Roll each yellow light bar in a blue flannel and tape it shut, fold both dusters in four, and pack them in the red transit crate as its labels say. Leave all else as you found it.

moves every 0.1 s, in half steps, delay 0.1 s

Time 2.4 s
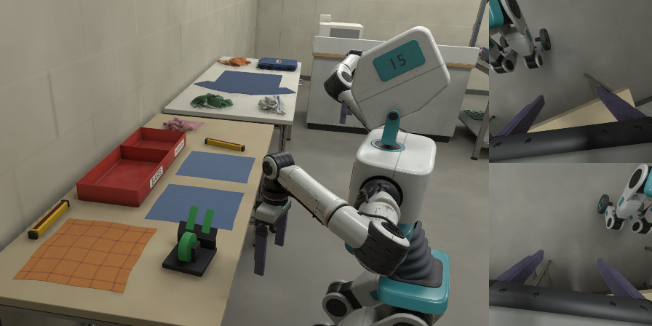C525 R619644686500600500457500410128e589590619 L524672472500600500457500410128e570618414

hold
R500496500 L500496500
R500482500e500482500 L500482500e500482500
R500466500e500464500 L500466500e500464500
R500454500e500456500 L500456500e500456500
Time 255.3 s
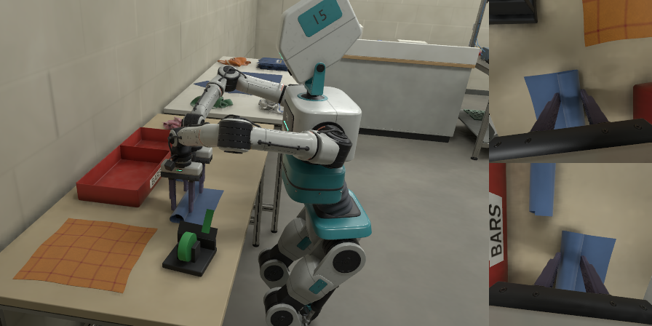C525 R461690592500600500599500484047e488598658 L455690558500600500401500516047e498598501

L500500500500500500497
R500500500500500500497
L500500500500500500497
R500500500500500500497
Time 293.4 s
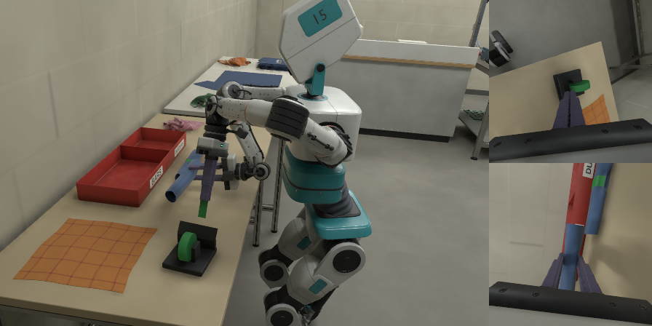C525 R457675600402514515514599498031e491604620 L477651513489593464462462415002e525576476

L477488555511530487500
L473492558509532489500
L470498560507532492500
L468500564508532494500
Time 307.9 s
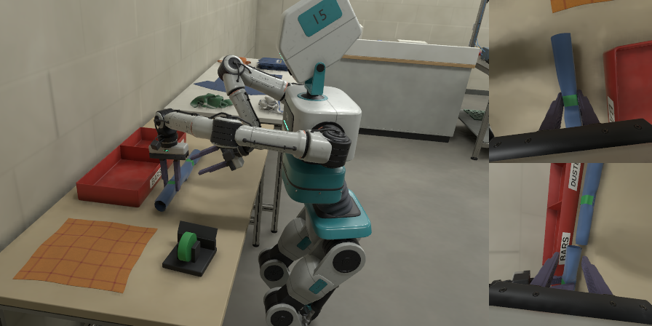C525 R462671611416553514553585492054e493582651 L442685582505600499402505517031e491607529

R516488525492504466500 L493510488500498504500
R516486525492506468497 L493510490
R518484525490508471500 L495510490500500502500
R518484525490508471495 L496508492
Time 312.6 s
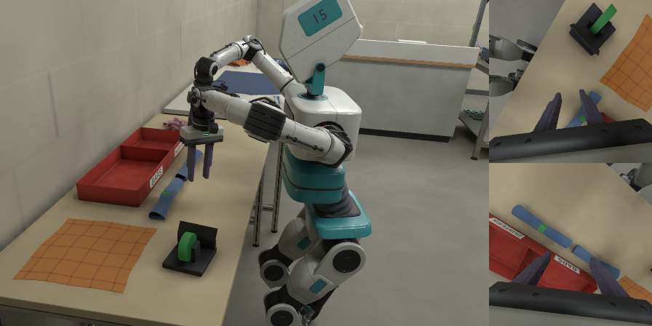C525 R456646618479598498526503404092e508572684 L471652545492600501419494442043e515581483

R469482484494534504500e494486472 L549460451502466500500
R477488487496526502500 L538470462502474500500
L517488483
R496500500498502502500 L504498498498498498500
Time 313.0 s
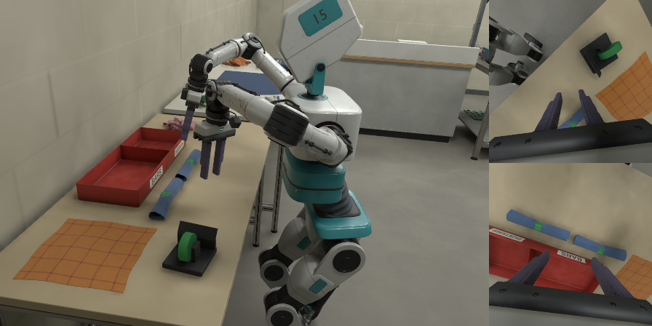C525 R450642614476597499505500400100e507569677 L480645536491600500433494426040e527579472

hold
hold
B496500497
B485500488
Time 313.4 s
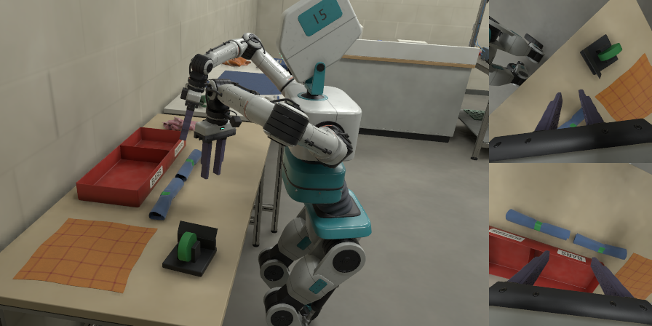C525 R450643615476597499504500400100e508569678 L480645536492600499433494426040e526579473

B470501476
B456501466
R506496502 L502498502 B448502460
B446502458
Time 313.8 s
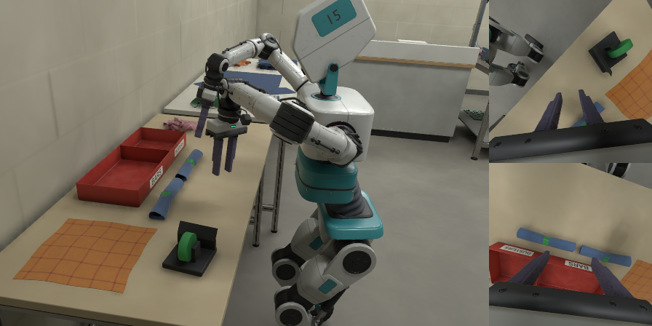C525 R471642627476597501495500400100e535569685 L493645546492600500426494433040e533579479

R500500500 B449502460
B457501467
B470501476
L498502498 B486501488
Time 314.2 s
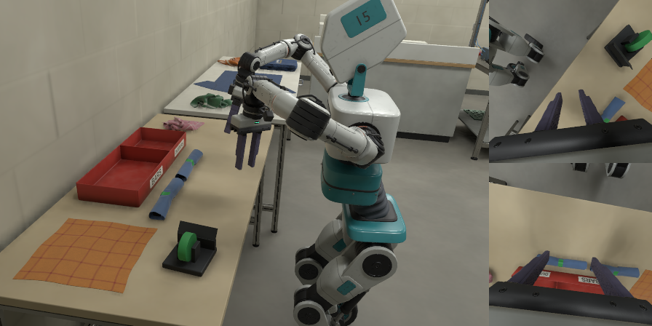C525 R495642638475597503485499401100e564569689 L509645555491600501420493441040e541579484

R494504498 B498500495
L496502498 B502500493
B502500486
B500500478
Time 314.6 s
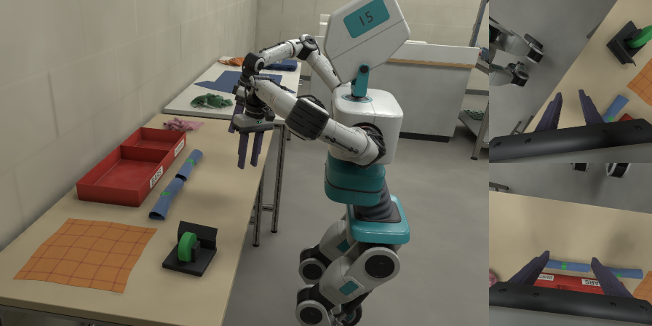C525 R496643641476597504482500402100e567569690 L508645558492600501418494443040e539579486

B499500470
L500500502 B499500463
R502500502 L500500502 B500500457
B500500451
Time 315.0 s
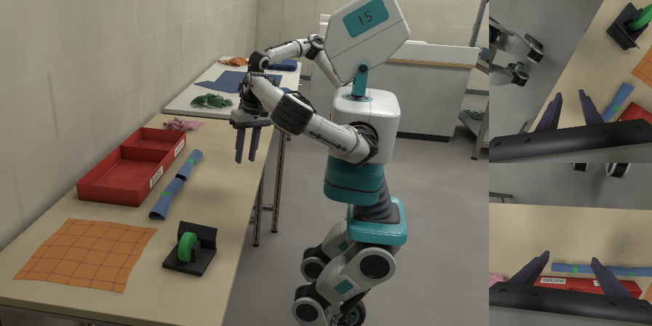C525 R504642654476597507471500404100e579569695 L506645570492600502412494452040e528579495

B500500446
B500500440
L500500502 B500500435
R500500502 B500500431
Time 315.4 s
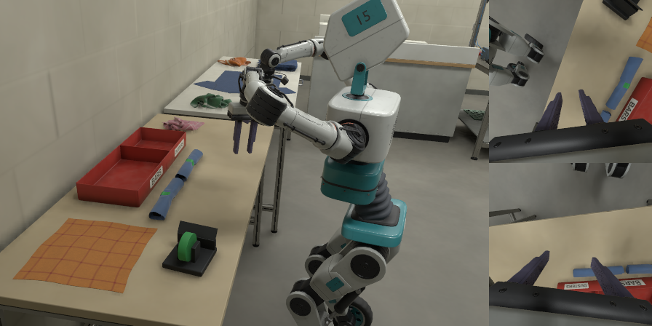C525 R518642673478597511454500411100e600569700 L505645590492600504405494469040e513579513

B500500428
B500500425
B500500422
B500500420
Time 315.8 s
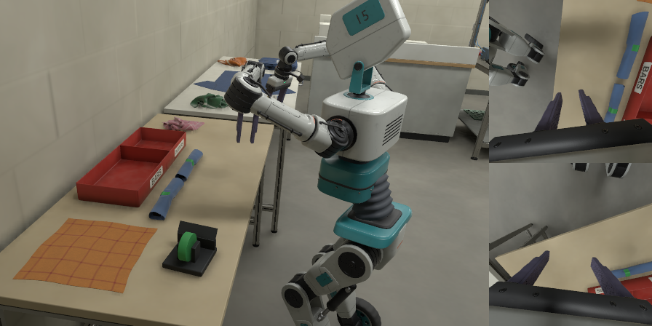C525 R541642694481597516435500424100e626569700 L509645616493600505401494492040e499579539

B500500419
B500500418
B500500418
B500500419
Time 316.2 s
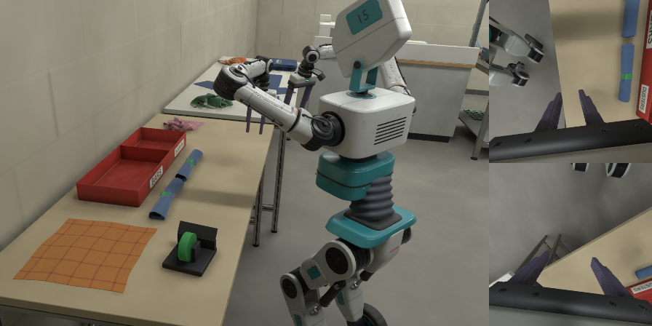C525 R570642709486597520418499443100e655569694 L520645642495600507402494517040e491579570

B500500420
B500500422
B500500425
B500500429
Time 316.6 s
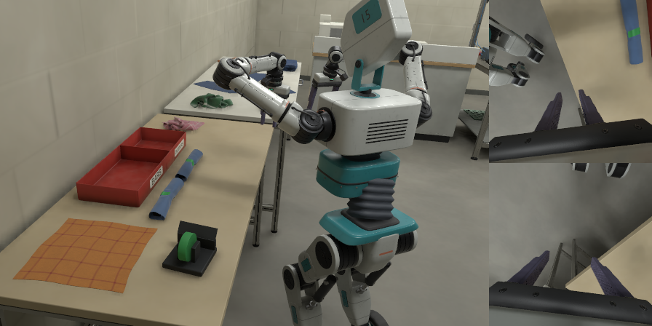C525 R601642717491597523407499464100e680569681 L536645664497600508409494541040e490579601

B500500432
B500500436
B500500441
B500500447
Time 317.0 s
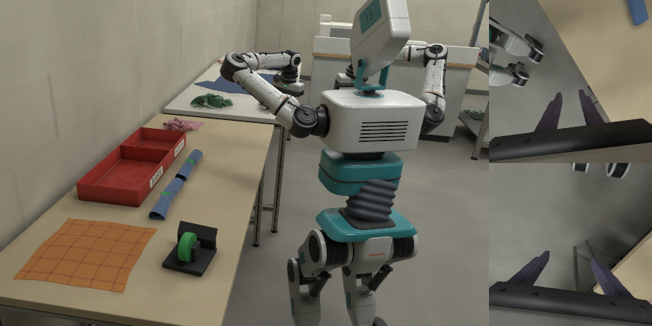C525 R625642717495597524402499482100e694569670 L551645677498600508417494556040e494579620

B500500452
R498500500 B500500458
L498500500 B500500465
B500500472
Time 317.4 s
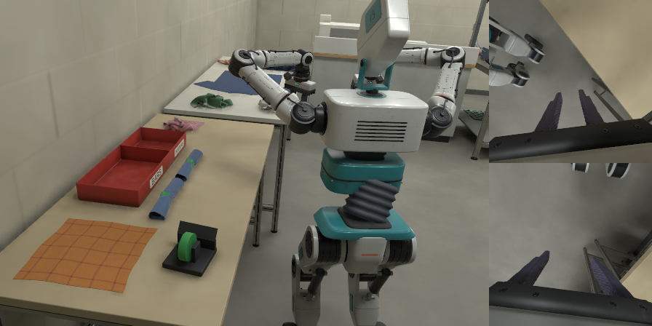C525 R645642714499597524400499497100e707569655 L566645685499600508427494568040e502579641

B500500478
R498500500 B500500485
L498500498 B500500493
B503500499
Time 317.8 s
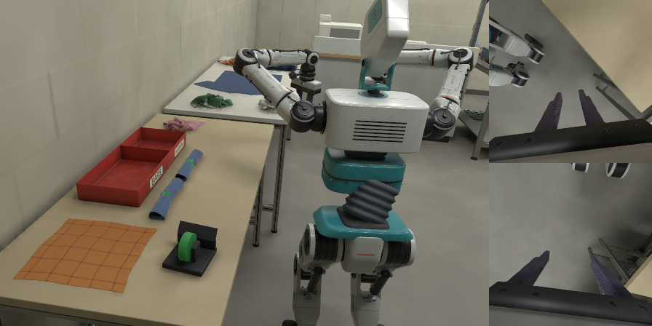C525 R651642713500597524400500502100e710569651 L570645688500600508431494572040e504579646

B509500501
B517500500
B526500500
B534500500
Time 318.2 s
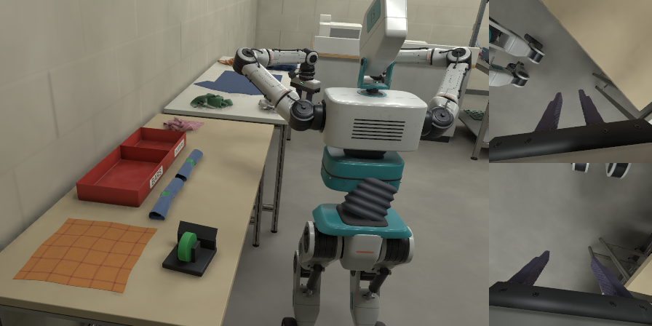C525 R650642719500597525400500502100e710569658 L570645694500600509430494572040e504579653

B542500500
B548500500
B554500500
B559500500
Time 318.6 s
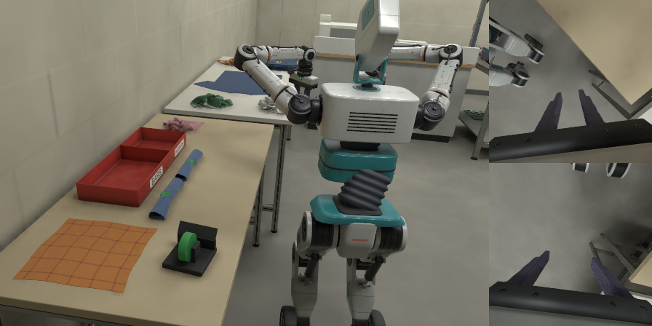C525 R651642740500597525400500502100e710569679 L570645715500600509430494571040e504579673

B563500500
B566500500
B568500500
B568500500
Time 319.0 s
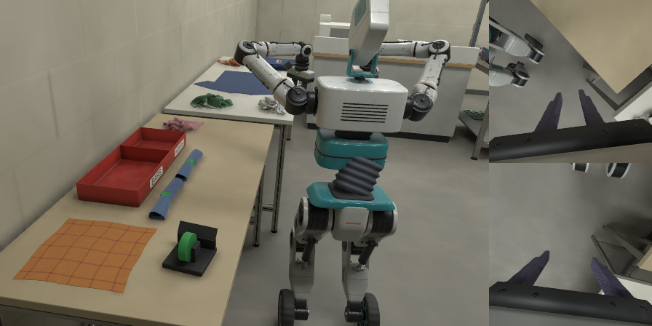C525 R651642770500597524400500502100e711569708 L571645745500600509430494571040e505579703

B568500500
B567500500
B565500500
B561500500
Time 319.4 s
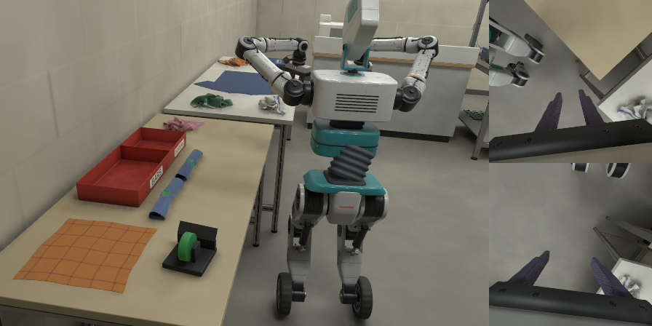C525 R652643800500597524400500502100e711569738 L571645775500600508430494571040e505579733

B556500500
B550500500
B544500500
B538500500
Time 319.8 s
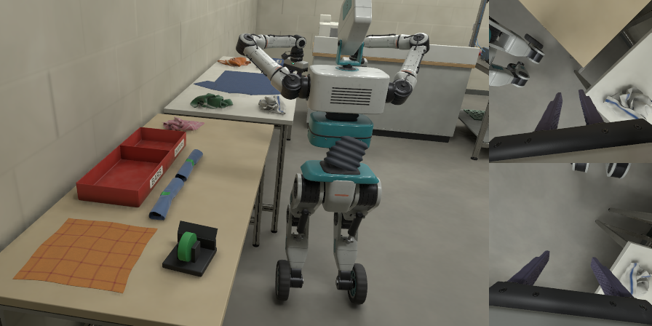C525 R652643821500597524400500502100e712569756 L572645795500600508430494572040e506579751

B531500500
B522500500
B513500500
hold
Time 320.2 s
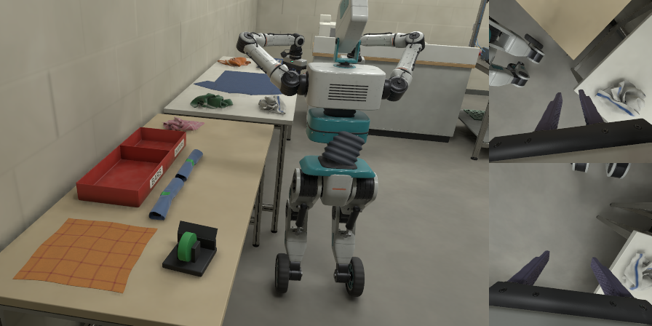C525 R652643833500597524400500502100e712569772 L572645808500600508430494572040e506579766

B501500504
B501500510
B503500518
B504500525
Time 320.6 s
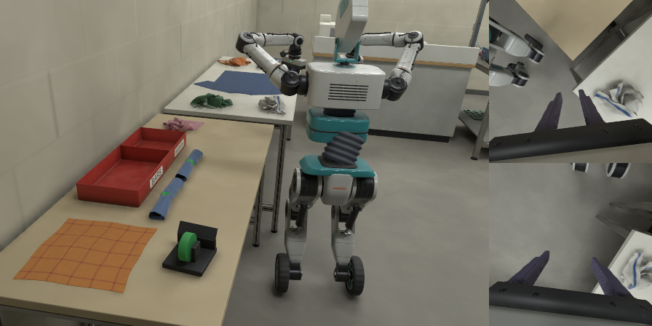C525 R650642834500597524400500500100e711569773 L570645807500600509429494570040e505579765

R498500500 B505500532
B506500538
R498500500 B507500545
L498500500 B508500551
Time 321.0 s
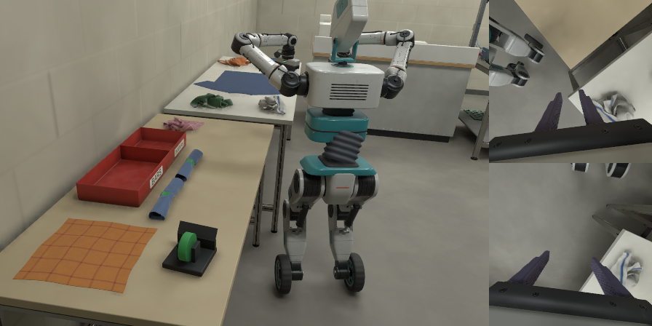C525 R633642840497597524401500487100e701569788 L558645803499600509421494561040e498579752

R498500500 B509500556
B509501561
B510501566
R498500500500498500500 B511501570
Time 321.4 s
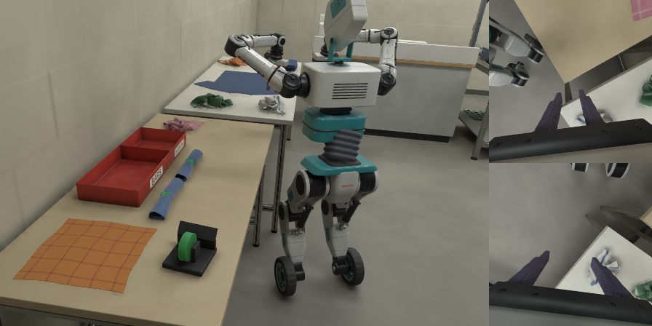C525 R607642845492597523405500469100e684569806 L540645794497600508411494545040e492579733

B511500574
R500500500 B511501577
L500500498 B511501579
B512501580
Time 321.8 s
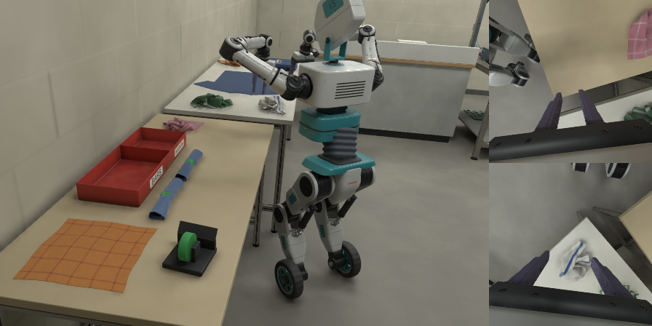C525 R575642843487597520415500447100e658569824 L521645779495600507403494522040e488579708

B512501581
B512501582
B512501582
B512501581
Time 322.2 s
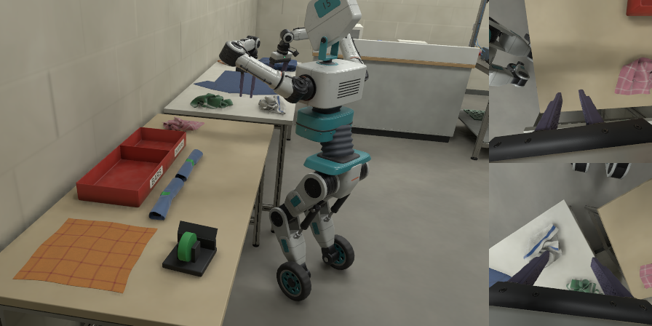C525 R541642833482597516432500427100e627569836 L505645757494600506400494497040e492579680

B512501579
B512500577
B511500574
B510501570
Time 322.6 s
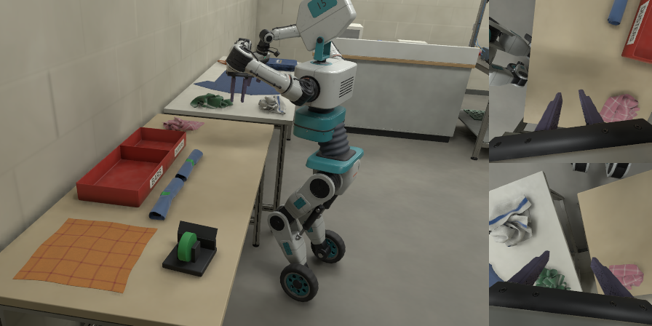C525 R513642817479597512451500413100e595569839 L496645734493600504404494474040e501579656

B510501566
B510501562
B509500557
B507500552
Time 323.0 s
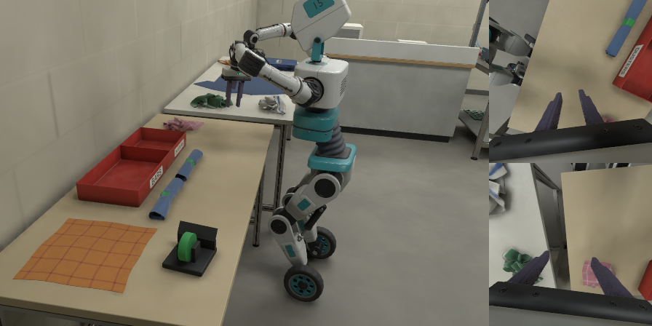C525 R495642801477597508467500406100e575569838 L493645716492600503410494457040e510579642

B506500546
R502500502 B506500539
L500500502 B505500532
R500500502 B504500526
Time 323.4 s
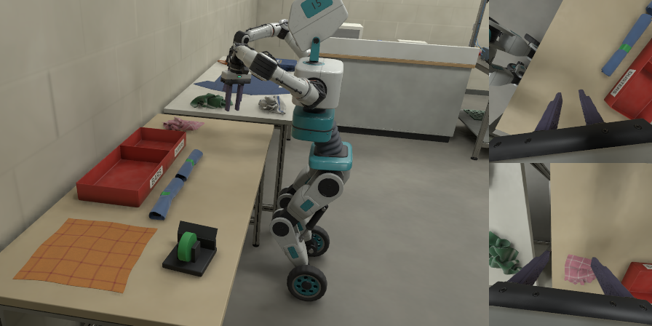C525 R482643785476597504481500402100e554569833 L493645701492600502417494445040e522579629

B503500519
R500498500500502500500 L500500500 B502500511
R500500502 L498500502 B502500504
B510500501
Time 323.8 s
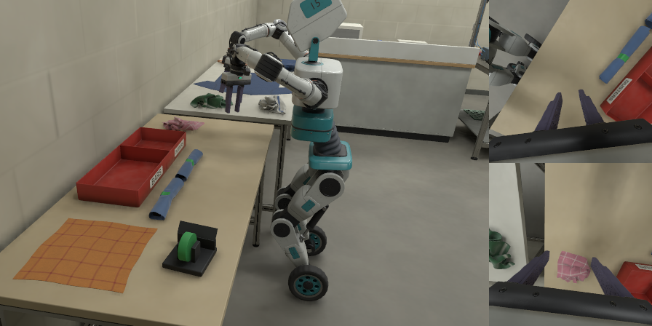C525 R479642781476597504484500401100e549569831 L493645698491600501419494441040e525579627

B523500500
B533500500
B532500500
B519500500
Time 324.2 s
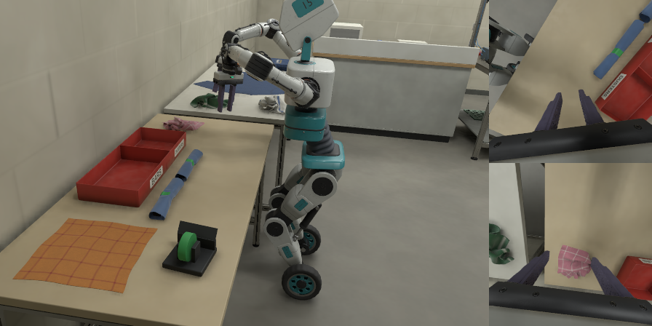C525 R467643783476597504484500401100e537569833 L480645700492600501419494441040e513579629

hold
hold
hold
hold
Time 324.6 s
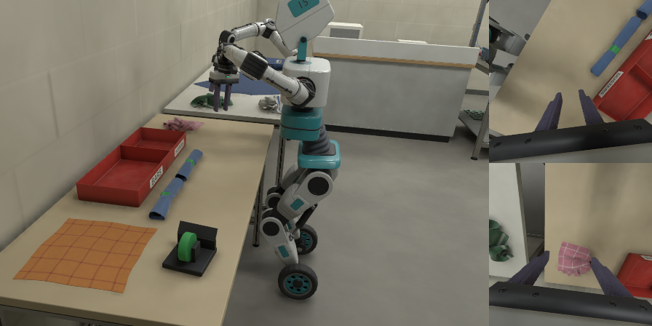C525 R467642783476597504484500401100e536569833 L480645700491600501419494441040e511579629

hold
hold
R488536505500504494495
R473572510497506488500
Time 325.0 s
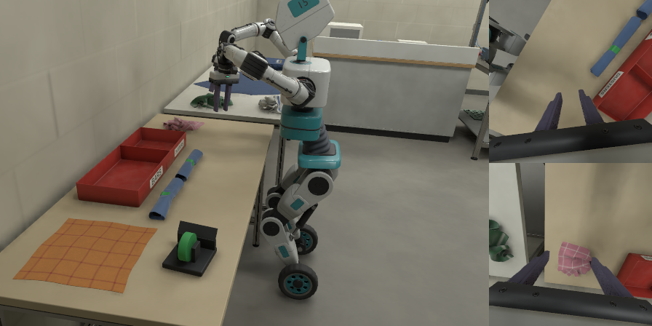C525 R466645783478597504483500402100e534571832 L480645700491600501419494441040e512579629

R467586512497508486500
R469582512497508488500e461542484
R471580512497508488495e463542482
R471580512497508488500e461550482
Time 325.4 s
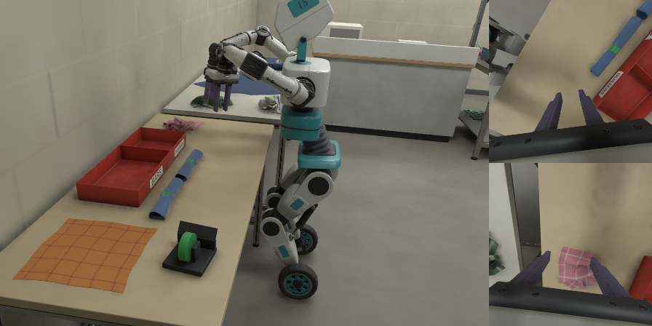C525 R458664786489599502477500403090e524581829 L480645700491600501419494441040e512579629

R469582512497508488495e463554480
R471582512497508488500e464556476
R475574510497506490495e469556478
R478566507498506494500e475550482
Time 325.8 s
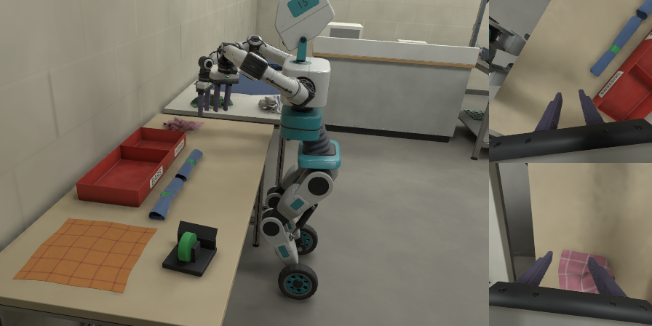C525 R452682788499600501471500404080e516594824 L480645700491600501419494441040e512579629

R484554505498504498495e485536489
R492544502500500500500e489524491
R496530502502500500495
R498520500
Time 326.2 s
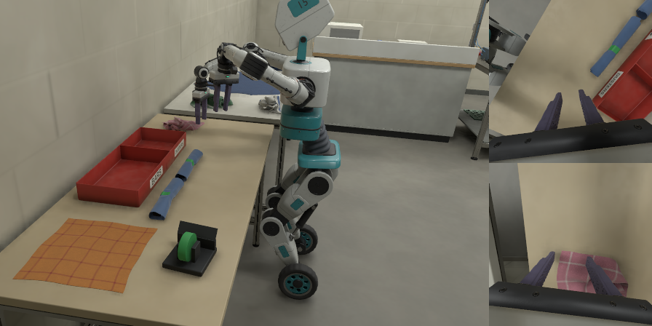C525 R450692789501600500470500405070e513600821 L480645700491600501419494441040e512579629

R498516500500500502495
R500512500
R500506500500500500495
hold
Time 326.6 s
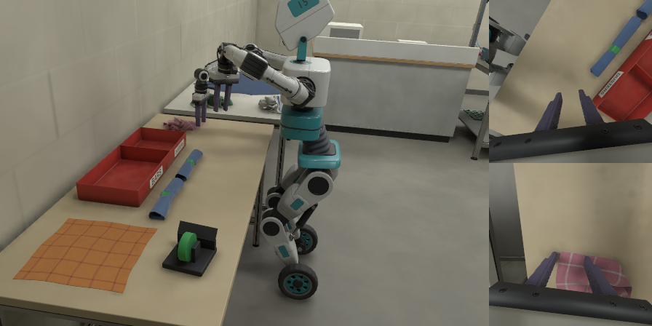C525 R450694789500600500470500405060e513602821 L480645700491600501419494441040e512579629

R500504500500500500495
hold
R502504502500500500495
R502502502
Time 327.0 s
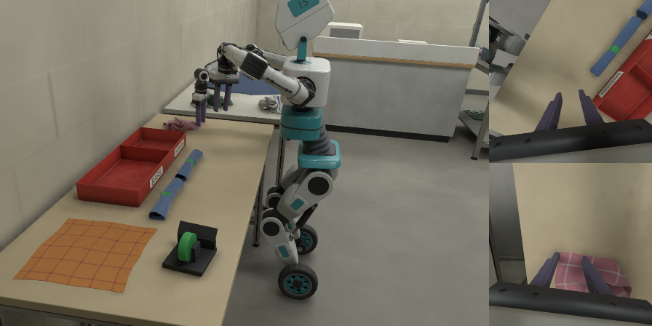C525 R450694789499600499470499405050e513602822 L480645700491600501419494441040e512579629

R502496502502500498505
R500492502502500498495
R498492500
R500496500500500500495
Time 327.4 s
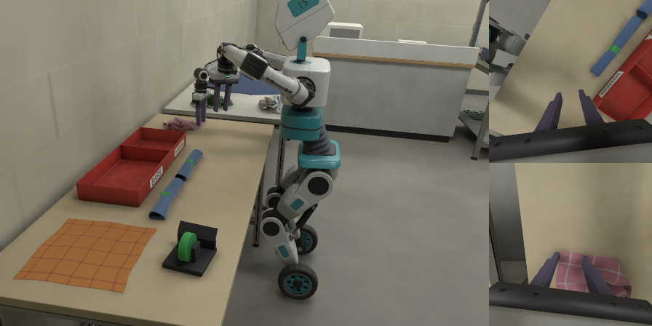C525 R450693789500600500470500405045e513601821 L480645700492600501419494441040e512579629

R500498498500500500495
R500500500
R500500500
hold
R500500500500500500495
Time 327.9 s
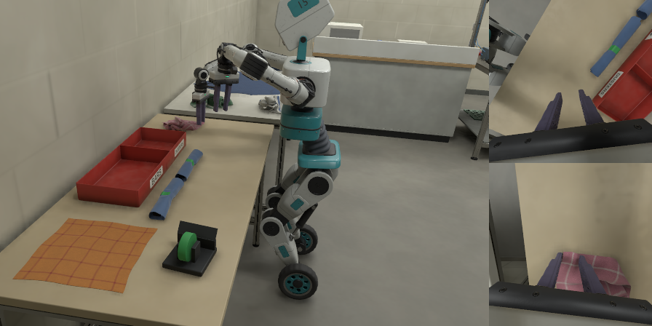C525 R450693789500600500470500405040e513601821 L480645700491600501419494441040e512579629

hold
R500500500500500500497
hold
hold
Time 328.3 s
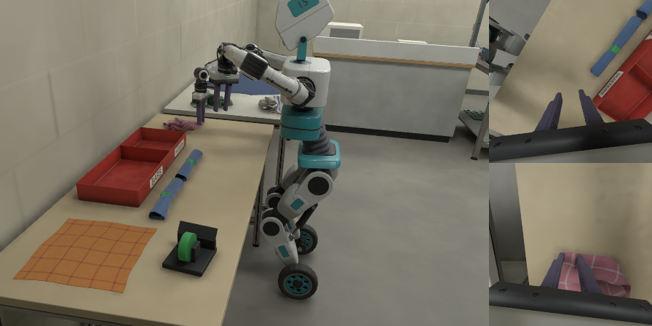C525 R450693789500600500470500405032e513601821 L480645700492600501419494441040e512579629

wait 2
R500504500
R500506500
R500508500
R500506500500500500496
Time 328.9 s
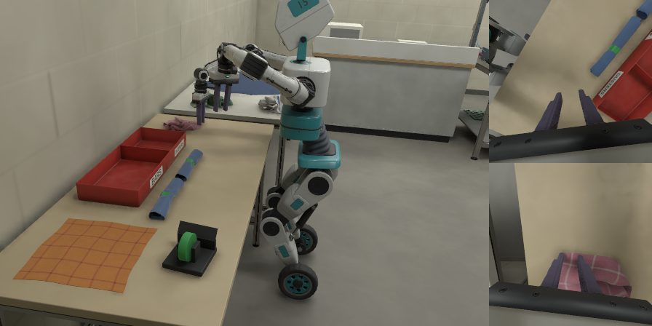C525 R450694789500600500470500405032e513602821 L480645700492600501419494441040e512579629

R500504498
R500504498500500500495
R500504496
R500504496500500500495
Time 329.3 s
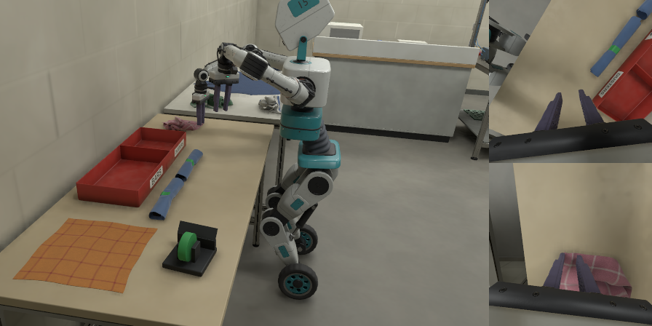C525 R450694789500600500470500405027e513602821 L480645700491600501419494441040e512579629

R500504496
R500504496500500500495
hold
R500504498500500500495
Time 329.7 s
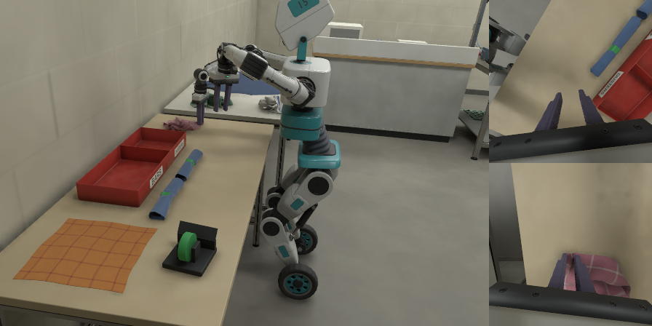C525 R449694788500600500470500405018e513602821 L480645700491600501419494441040e512579629

R500504496
R500504496500500500496
hold
R500504498500500500497
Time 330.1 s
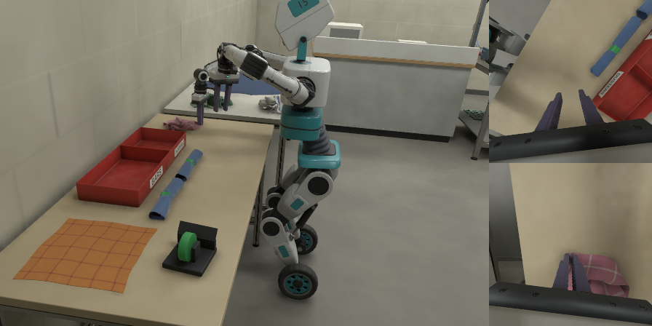C525 R449694787500600500469500405008e513602820 L480645700491600501419494441040e512579629

R500504496
R500504496500498498497
hold
R500504498500500500500
